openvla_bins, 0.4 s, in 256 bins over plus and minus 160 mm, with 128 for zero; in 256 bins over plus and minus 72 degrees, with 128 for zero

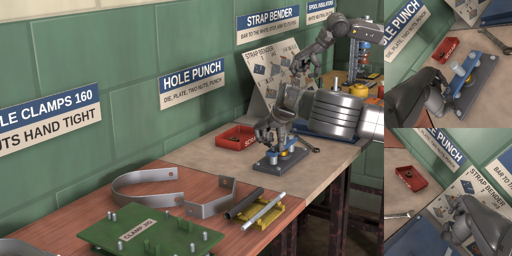R 415 -182 1737, 4 95 32, -92 -9 37, 13, tips 17 27 106, 17 67 108, 6 44 74, -9 40 66, -21 39 59. L 246 69 1443, 4 95 32, 46 27 -84, 11, tips 18 -28 106, 18 -64 107, 7 -44 64, -10 -41 57, -22 -41 51. Base. Camera 606, -4 -94 -33

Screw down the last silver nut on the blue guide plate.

128 128 128 128 128 128 33 128 128 128 128 128 128 128 128 128 128 128 128 128 128 128 129 129 127 125 59 104 35 128 128 128 128 128 128 128 128 134 128 129 133 129 129 132 128 128 128
